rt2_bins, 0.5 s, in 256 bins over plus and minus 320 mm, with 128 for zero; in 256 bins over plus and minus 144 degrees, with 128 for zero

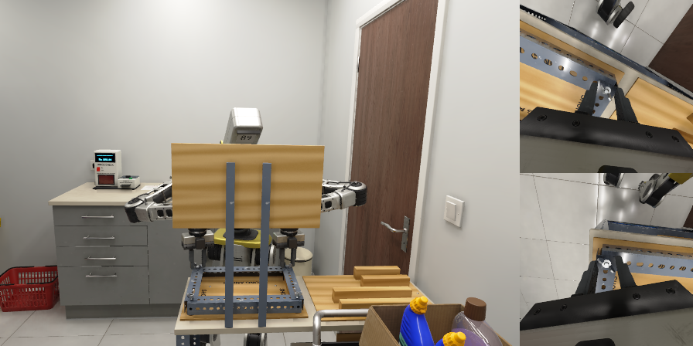R 376 -52 68, 0 0 -100, -59 81 0, 32. L 280 271 69, 0 0 -100, -50 87 0, 32. Base. Camera 1503 411 631, -96 -20 -17, -21 98 3

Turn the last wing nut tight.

0 141 132 146 128 128 144 154 136 130 145 128 128 144 163 128 128 128
